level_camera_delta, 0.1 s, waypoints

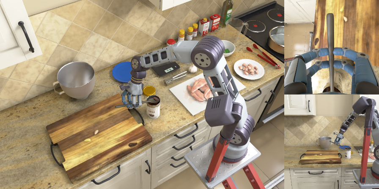R -88 1162 916, -26 89 -37, -58 16 80, 5, tips 18 -11 128, 18 10 129, -18 10 128, -18 -11 128. Base. Camera 1339, -1 76 65, 100 2 0

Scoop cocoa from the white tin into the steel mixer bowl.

R493519496509500485495t500517487i500473479m500474480r500526481 B500500500
